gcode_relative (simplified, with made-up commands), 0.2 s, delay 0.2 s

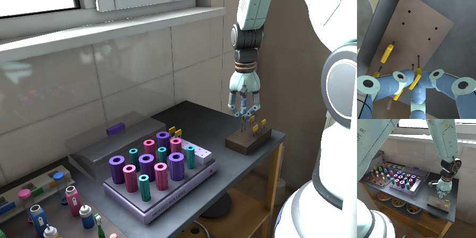R 366 -264 850, -3 0 -100, 100 4 -3, 3, tips 0 -11 146, 6 6 144, -6 6 144. Base. Camera -95 445 1272, 66 -60 -46, -69 -72 -5

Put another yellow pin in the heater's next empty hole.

G91 G1 X4.7 Y21.3 Z16.4 A0.0 B0.0 C0.0 S0.0
M100 (index) -2.4 0.8 -1.9
M100 (middle) 2.9 1.9 -1.7
